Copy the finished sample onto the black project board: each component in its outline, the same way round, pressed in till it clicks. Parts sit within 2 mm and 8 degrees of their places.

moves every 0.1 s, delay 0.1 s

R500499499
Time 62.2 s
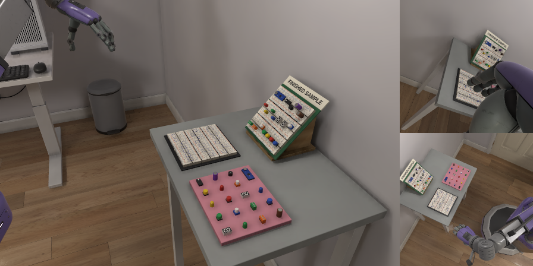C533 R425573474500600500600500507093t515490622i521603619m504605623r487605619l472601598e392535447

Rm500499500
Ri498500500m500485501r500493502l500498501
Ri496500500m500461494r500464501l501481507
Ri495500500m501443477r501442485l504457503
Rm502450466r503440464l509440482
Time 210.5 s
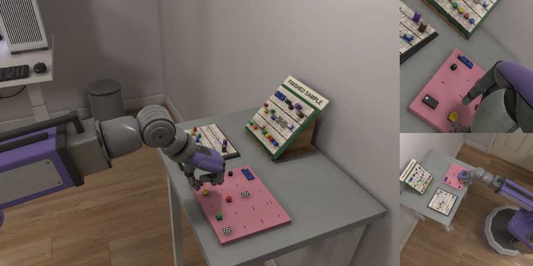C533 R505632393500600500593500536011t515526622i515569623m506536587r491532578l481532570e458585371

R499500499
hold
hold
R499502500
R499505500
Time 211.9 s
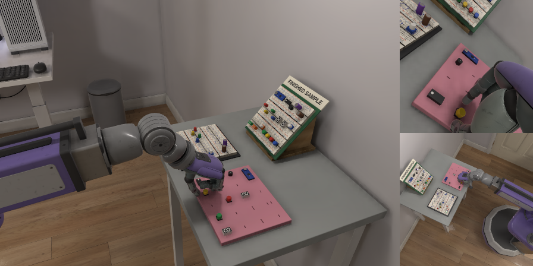C533 R505636394500600500593500536009t515529622i516569623m506536587r491532578l481532570e457588372

Rt500504500i501492499
Ri500499500
Rt500503500
Rt500503500i500501500
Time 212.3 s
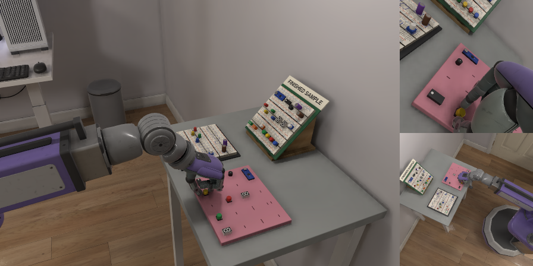C533 R505636394500600500593501536002t515533622i516563622m506536587r491532578l481532570e457588372

Ri500497499
Rt500502499r500500499l501500500
Rt501506498i501494499m501499497r500499496l501499498
Rt501510496i501490498m501498496l502499496
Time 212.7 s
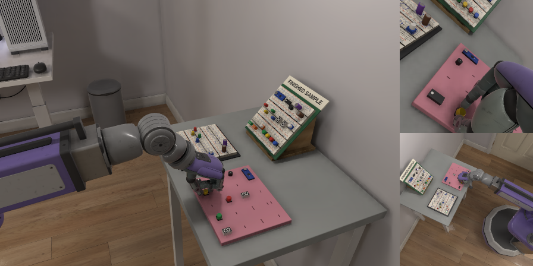C533 R505636394500600500593501536000t515535621i516561622m506536587r491532578l482532570e457588372

Rm500498496r500499496
Rt501510497i502489497m500498496r500499496l502500496
Rm500498496r500499496l501499496
Rt500508498i501492498m500499496r500499496l501499496
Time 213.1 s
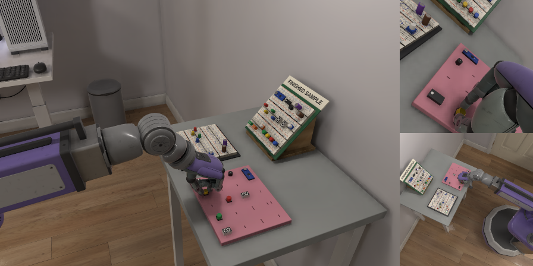C533 R505636394500600500593501536000t516537621i516559622m506533581r492530573l483531565e457588372

Rt500507498i501494498m500499496r500499496l501499496
Rm500499496r500499496
Rt501505499i501495499m500500497r500499496l500501498
Ri500496499r500500497l500501500
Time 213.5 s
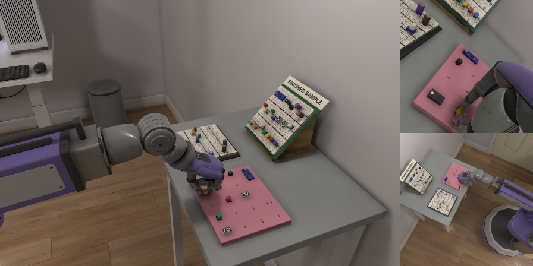C533 R505636394500600500593501536000t515537622i516560622m507532576r492529569l483530560e457588372

R500498499t500504499l500501502
R500496499t500503499i500496499m500501501r500501500
R499493499m500501502r500501501l501500503
R499492499m500501502l501500503
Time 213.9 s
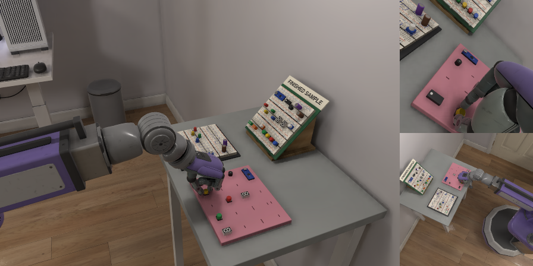C533 R505636393500600500593501536000t515536622i516560622m506533576r492529568l483531561e457588372

R500493499m500501502r499500501
Ri501497500l500500502
Rm500500502l500500502
R499499499i500498500
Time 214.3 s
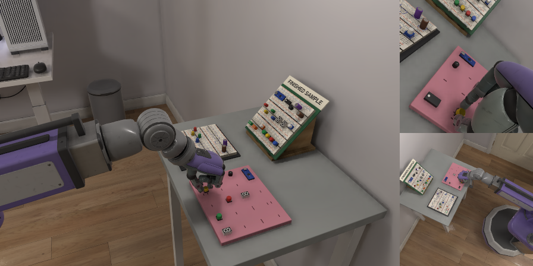C533 R505634393500600500593501536000t515536622i516560622m506534578r492530571l483531563e457586372

Rt501504499
Rr500501500
R500496500
R500493500
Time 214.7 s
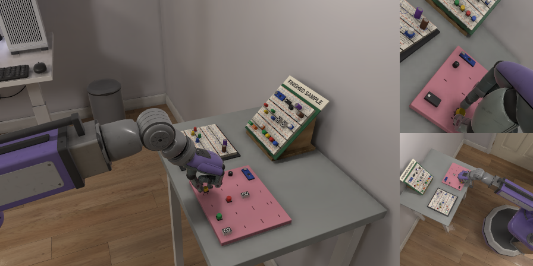C533 R505633393500600500593501536000t515536622i516560622m506534579r492530571l482531563e457586371

R499488499
R499485499
R499485502
R498488506
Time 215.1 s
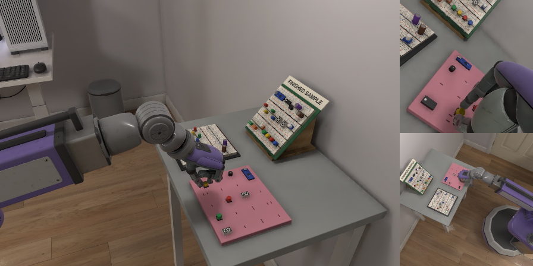C533 R505629394500600500593500536000t515536622i516560622m506534579r492531572l482531563e457583372

R495491511
R493493517
R492495524
R490497529
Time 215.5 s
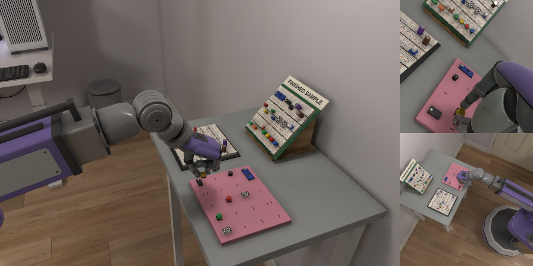C533 R503626399500600499593501536000t516536622i516560622m506534579r492531572l482531563e456580375

R488498536
R486499541
R485499544501499500500
R485499544
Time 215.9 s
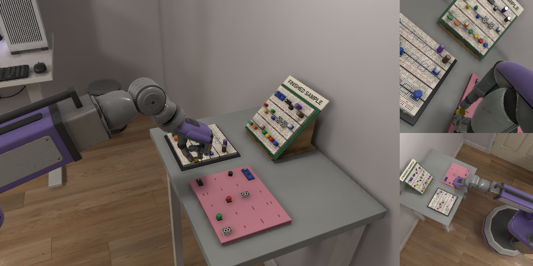C533 R498625414500600499593501536000t516536622i516560622m506534579r492531572l482531563e453579387

R486500540
R488501535
R491501528
R492502523
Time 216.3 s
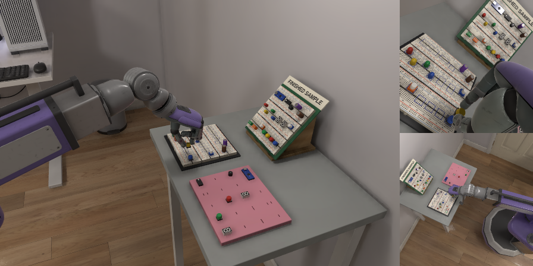C533 R493626430500600500593500537000t516536622i516560622m506534579r492531572l482531563e449579400

R494505517
R496508511
R498511505
R499513501
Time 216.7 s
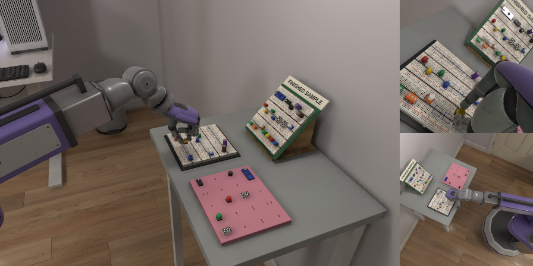C533 R491628437500600500593500537000t516536622i516560622m506534579r492531572l482531563e447581407

R500511499
R500508498
hold
hold
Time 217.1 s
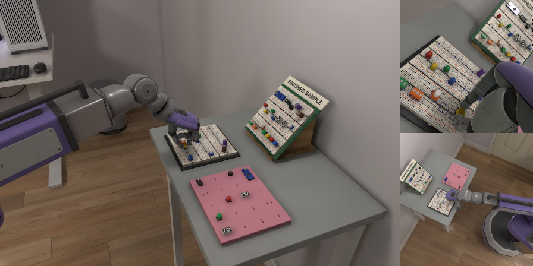C533 R491633437500600500593500537000t516536622i516560622m506534579r492531572l482531563e447585407

hold
R499501499
R499503499
R500504499
R500503499
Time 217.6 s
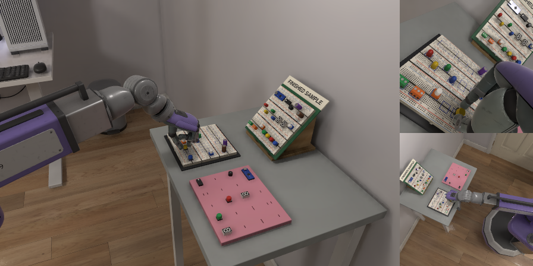C533 R491634437500600500593500537000t516536622i516560622m506534579r492531572l482531564e447586407

R500502499
hold
hold
hold
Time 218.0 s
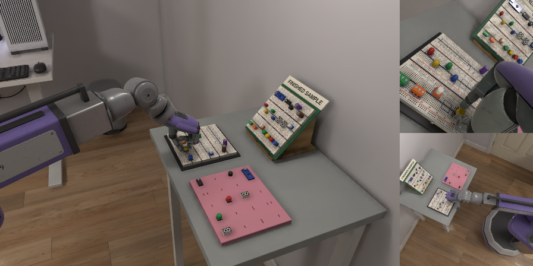C533 R491635437500600500593500537000t516536622i516560622m506534579r492531572l482531563e447587407

R499500499t500508497i501493498m500500499r500499498
R499502499i501492498m500499496r500499496l501500498
R499503499t501509497i502491498l501500497
R500503499m500499496r500499496l501500497
Ri501490498m500499496r500499496l501500497
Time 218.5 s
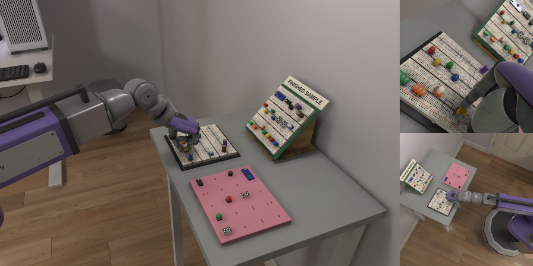C533 R491636437500600500593500537000t515537622i516560622m506533576r492530569l483531561e447588407

Ri501491498m500500496r500500496l501500497
hold
Rm500500497r500500497
hold
R499500499t500504499i500495499m500500499r500500499
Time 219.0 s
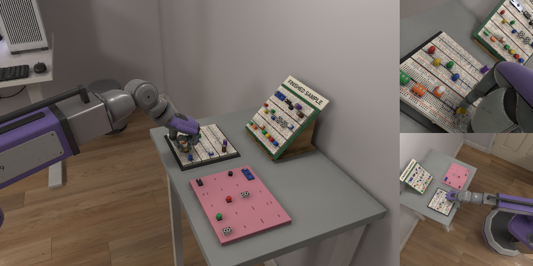C533 R491636437500600500593500537000t515538622i517560622m507532570r492529565l483531557e447588407

R499499499t499500500i499500500m500500501r500500501l500500501
R499498499t500499500i500501500m500500502
hold
Rt500499500i501500500
Rt500499500i500501500
R500495499t500495500i499504501m500500501
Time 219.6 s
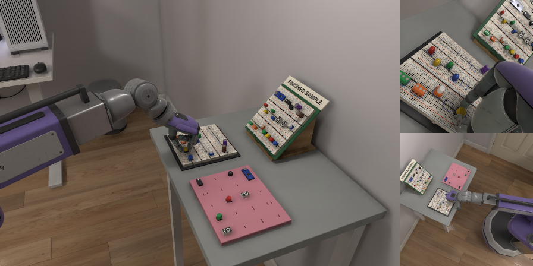C533 R491636437500600500593500537000t515536622i517562622m507532572r492529566l483530558e447588407

R500488499t500491500i498509501m500501507r500500504l500500506
R500481496t500492500i499507501m500501505r500499506l500500505
R502475491i499503500m500503510r499502508l500502507
R506477479r499502506l500501506
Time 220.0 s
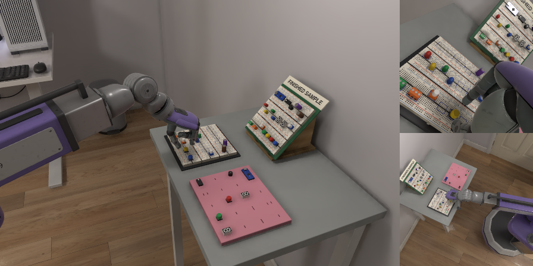C533 R491631436500600500593500537009t515528622i515570623m507533577r492528571l482530562e447584407

R511484464t500499500i500499500m500502507r499502505l500502507
R515492453l500500504
R517496448m500501503r500501502l500501502
R518499447l500501502
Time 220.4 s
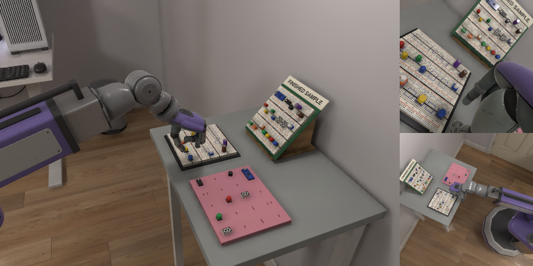C533 R496625421500600500593500537011t515527622i515569623m507536585r491531577l482532569e450579396

R517500447
R517499447
R517499447l500500501
R517499447
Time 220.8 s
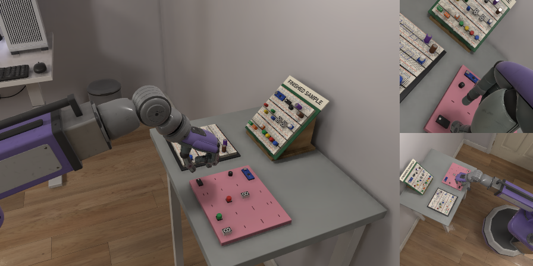C533 R503625400500600501593500537011t515527622i515569623m507536587r491532578l482533570e456579379

R516500448
R515501452499501499500
R513505458
R510510470
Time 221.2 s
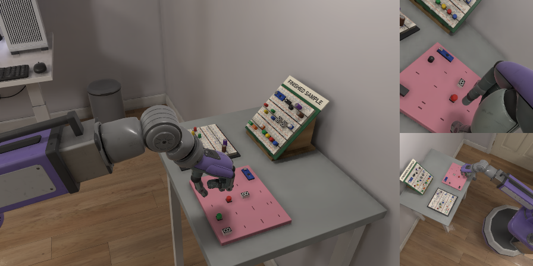C533 R510626380500600500593500536011t515527622i515569623m507536587r491532578l482532570e461580362

R506515482
R502515491
R500512496
R500506499
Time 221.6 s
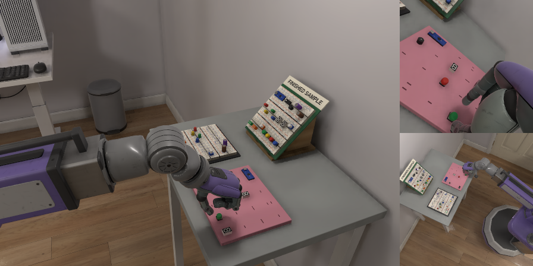C533 R513631374500600500593500536011t515527622i515569623m507536587r491532578l482532570e464584356

R499503500
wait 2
R500499499
hold
R500502499
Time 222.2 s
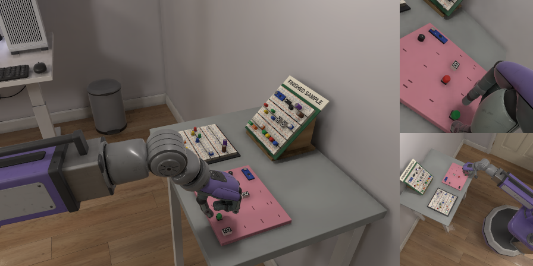C533 R513633374500600500593500536011t515527622i515569623m507536587r491532578l482532570e463586356

R499505499
R499507500
R500506500
R500504499
